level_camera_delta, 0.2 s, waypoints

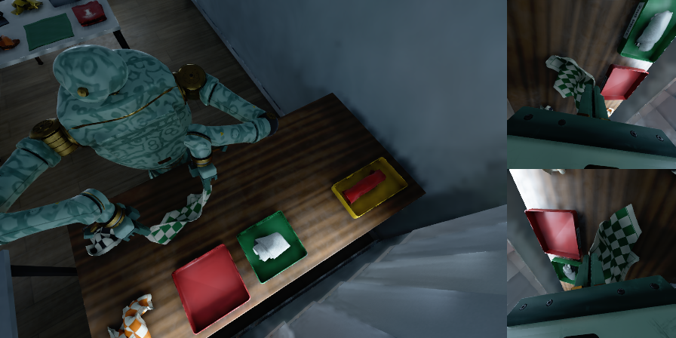R -361 774 130, 34 93 -15, -62 34 70, 2. L -171 767 288, -4 93 -38, 53 -30 -79, 2. Base. Camera 1005, 0 91 42, 100 0 0

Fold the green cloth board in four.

R496472495492490498501 L511474494494510494501 B500500500
